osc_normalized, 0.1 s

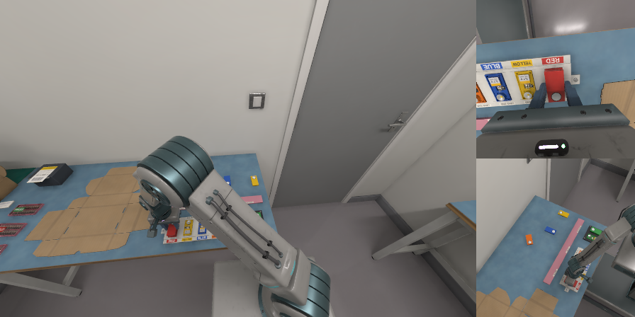R 328 420 40, 0 0 -100, -4 100 0, 36. Base. Camera 7 146 734, 73 -4 -68, -5 -100 0

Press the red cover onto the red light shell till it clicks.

[0.000, 0.000, 0.000, 0.000, 0.000, 0.000, 0.49, 0.000, 0.000, 0.000]
